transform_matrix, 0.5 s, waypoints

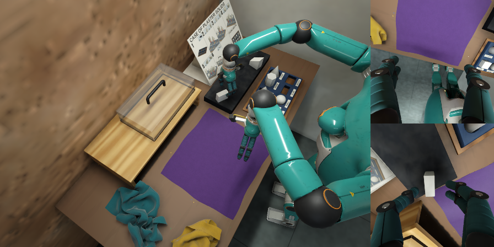R 595 -165 130, 0 1 -100, -76 65 1, 53, tips 0 -36 146, 12 34 146, -12 35 147. L 431 170 297, 0 0 -100, 1 -100 0, 126, tips 0 75 145, 12 -74 147, -12 -74 147. Base. Camera 469 633 1121, 21 -47 -86, -93 -36 -4
right matrix: -0.651 -0.759 -0.005 0.595 -0.759 0.651 0.006 -0.165 -0.002 0.008 -1.000 0.130; gripper: 0.053; thumb: 0.000 -0.036 0.146; index: 0.012 0.034 0.146; middle: -0.012 0.035 0.147
left matrix: 1.000 0.009 0.004 0.431 0.009 -1.000 -0.003 0.170 0.004 0.003 -1.000 0.297; gripper: 0.126; thumb: 0.000 0.075 0.145; index: 0.012 -0.074 0.147; middle: -0.012 -0.074 0.147
base: 0.000 0.000 0.000

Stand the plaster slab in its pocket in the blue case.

right matrix: -0.666 -0.746 0.000 0.606 -0.746 0.666 0.009 -0.162 -0.007 0.006 -1.000 0.085; gripper: 0.054; thumb: 0.000 -0.035 0.146; index: 0.012 0.035 0.146
left matrix: 1.000 0.009 0.004 0.431 0.009 -1.000 -0.004 0.170 0.003 0.004 -1.000 0.297
